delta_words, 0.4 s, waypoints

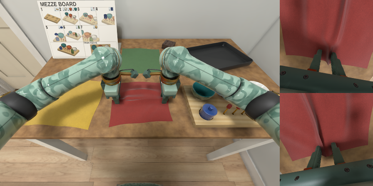R 110 427 309, 1 100 0, -1 0 100, 28. L -103 427 306, 0 100 -1, 1 -1 -100, 25. Base. Head 0 52. Camera 440, 0 78 62, 100 0 0

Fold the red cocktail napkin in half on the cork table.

R down 3 tipaway 0 close 5 L down 2 tipaway 0 close 6 B500500500
